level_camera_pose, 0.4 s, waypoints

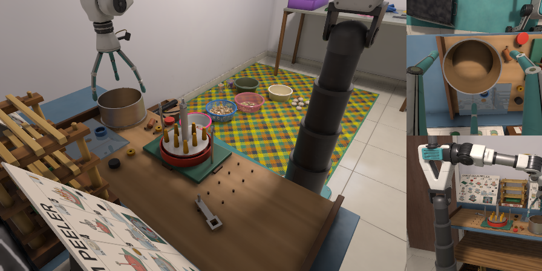R -322 425 861, 1 100 0, 32 -1 -95, 175, tips 0 -97 200, 84 48 199, -83 48 199. Base. Camera 567, -1 60 80, 100 2 0
R420606465501600500532499405175t500500500i500500500m500500500 B500500500

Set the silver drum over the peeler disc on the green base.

R419617466500600500534500406175t500501499i498499500m502499500
